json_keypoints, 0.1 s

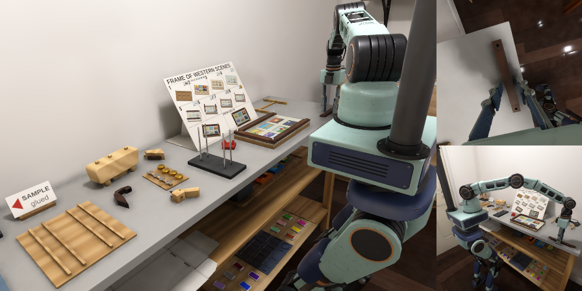R 355 -599 27, 0 0 -100, -100 0 0, 38. Base. Camera -167 747 477, 63 -66 -41, -74 -66 -6
{"arm": {"points": [355.1, -598.7, 146.8, 384.1, -598.9, 26.8, 325.9, -598.9, 26.9]}, "base": [0.0, 0.0, 0.000]}

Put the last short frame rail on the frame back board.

{"arm": {"points": [355.1, -598.7, 146.9, 365.0, -598.9, 26.9, 344.9, -598.9, 26.9]}, "base": [0.0, 0.1, 0.000]}
